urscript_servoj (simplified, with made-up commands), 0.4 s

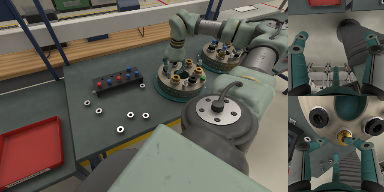R joints 75 100 -78 104 -121 104 -9, 291 -591 132, 0 0 -100, -94 33 0, 50, tips 0 -33 146, 29 16 146, -28 17 146. L joints 117 34 -78 117 -103 128 -47, 355 127 365, 0 0 -100, 0 -100 0, 142, tips 0 82 147, 71 -41 147, -71 -41 147. Torso joints 417. Base. Head -53 49. Camera 71 -65 582, 40 -53 -75, -80 -60 0
right: servoj([1.3066, 1.7440, -1.3699, 1.8217, -2.1094, 1.8099, -0.1515])
right: rq_move(166)
right: set_thumb([0.000, -0.033, 0.146])
right: set_index([0.029, 0.016, 0.146])
right: set_middle([-0.028, 0.017, 0.146])
left: servoj([2.0458, 0.5915, -1.3651, 2.0349, -1.7964, 2.2403, -0.8209])
left: rq_move(0)
left: set_thumb([0.000, 0.082, 0.147])
left: set_index([0.071, -0.041, 0.147])
left: set_middle([-0.071, -0.041, 0.147])
set_torso([0.417])
set_base([0.000, 0.000, 0.0000])
set_head([-0.9255, 0.8490])

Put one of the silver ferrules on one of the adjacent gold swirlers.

right: servoj([1.3014, 1.5908, -1.3614, 1.7688, -2.1493, 1.8231, 0.2807])
left: servoj([2.0457, 0.5915, -1.3639, 2.0367, -1.7957, 2.2403, -0.8190])
set_base([0.000, 0.000, -0.0003])
